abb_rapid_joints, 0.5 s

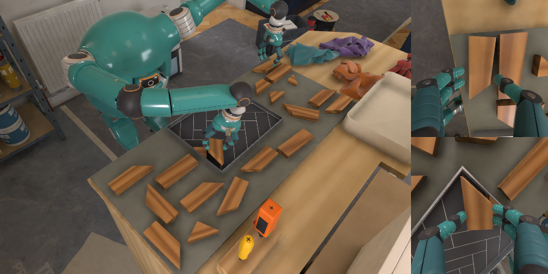R joints 126 32 -84 61 -74 104 11, 555 -42 73, -18 -19 -97, -68 -69 26, 44, tips 0 -31 145, 12 30 147, -12 30 147. L joints 130 123 -104 111 -79 88 6, 373 513 62, 1 1 -100, 99 -13 1, 53, tips 0 35 146, 12 -35 147, -12 -35 147. Torso joints 379. Base. Camera 963 -525 841, -45 47 -76, 71 70 1
T_ROB_R: MoveAbsJ [126.1,32.0,-84.3,61.0,-73.8,104.1,10.8], vmax, fine, tool0;
T_ROB_R: g_MoveTo 44.1;
T_ROB_R: Set_thumb [0.0,-31.4,145.2];
T_ROB_R: Set_index [11.5,29.9,146.6];
T_ROB_R: Set_middle [-11.5,29.8,146.5];
T_ROB_L: MoveAbsJ [130.3,122.8,-104.0,110.5,-79.0,87.7,5.6], vmax, fine, tool0;
T_ROB_L: g_MoveTo 53.4;
T_ROB_L: Set_thumb [0.0,35.3,145.8];
T_ROB_L: Set_index [11.5,-35.1,146.8];
T_ROB_L: Set_middle [-11.5,-35.2,146.6];
Set_torso [379.4];
Set_base [0.0,0.0,0.0];

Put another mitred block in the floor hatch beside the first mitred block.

T_ROB_R: g_MoveTo 29.2;
T_ROB_R: Set_thumb [0.0,-17.8,141.8];
T_ROB_R: Set_index [11.5,20.1,144.0];
T_ROB_R: Set_middle [-11.5,20.0,144.0];
T_ROB_L: MoveAbsJ [128.0,122.2,-106.0,113.0,-79.8,83.5,7.7], vmax, fine, tool0;
T_ROB_L: Set_middle [-11.5,-35.1,146.7];
